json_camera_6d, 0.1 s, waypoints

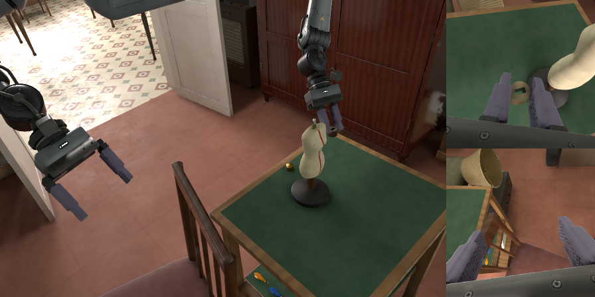R -215 82 620, 67 74 6, -58 57 -58, 94. L 325 -60 1012, 27 96 -12, -96 25 -12, 27. Base. Camera 820, -12 -76 -63
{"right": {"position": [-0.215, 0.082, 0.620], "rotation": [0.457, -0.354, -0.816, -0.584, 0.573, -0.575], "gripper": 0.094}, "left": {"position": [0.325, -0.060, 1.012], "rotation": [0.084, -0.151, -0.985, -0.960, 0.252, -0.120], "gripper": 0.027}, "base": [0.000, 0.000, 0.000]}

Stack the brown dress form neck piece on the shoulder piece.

{"right": {"position": [-0.215, 0.083, 0.620], "rotation": [0.457, -0.354, -0.816, -0.585, 0.572, -0.575], "gripper": 0.094}, "left": {"position": [0.292, -0.092, 0.992], "rotation": [0.050, -0.147, -0.988, -0.971, 0.223, -0.083], "gripper": 0.014}, "base": [0.000, 0.001, -0.001]}
